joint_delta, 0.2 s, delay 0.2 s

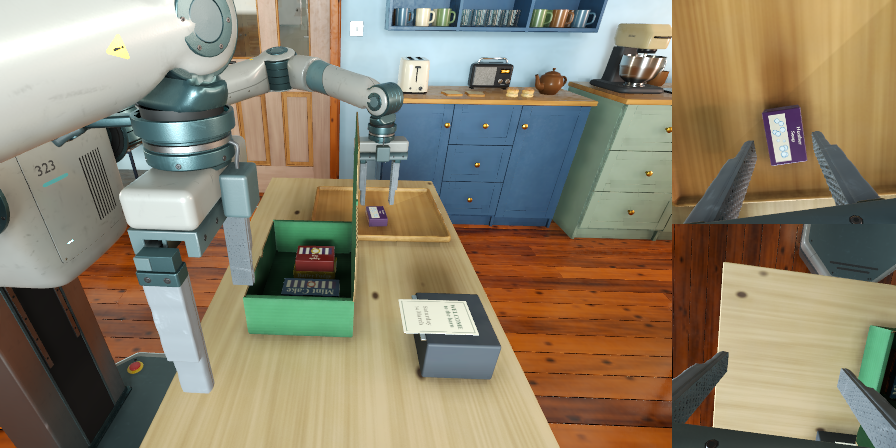R joints 120 56 -94 115 114 -102 60, 491 -310 236, 0 0 -100, 0 100 0, 128. L joints 107 42 -110 85 103 -82 -44, 680 314 69, 0 0 -100, 99 11 0, 66. Torso joints 545. Base. Camera 615 -571 497, -4 87 -50, 100 5 1

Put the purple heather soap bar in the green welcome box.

L497501501502498504497500 B500500500
